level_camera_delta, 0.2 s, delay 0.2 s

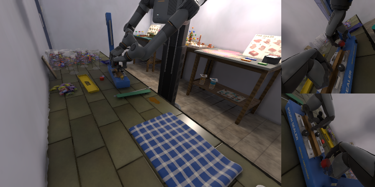R -195 312 996, -29 94 16, -64 -7 -76, 9, tips 14 29 123, 25 65 125, 6 44 72, -13 41 64. L -146 318 858, -24 96 11, 88 26 -39, 0, tips 24 -44 81, 23 -46 123, 6 -44 75, -13 -41 67. Base. Camera 395, 2 50 87, 100 -4 0

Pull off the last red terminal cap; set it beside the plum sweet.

R499481500500500500491t508523493i498474490m500500495r500500495 L502507500499500499500t500500500i500499500m500500501r500500500 B500500500
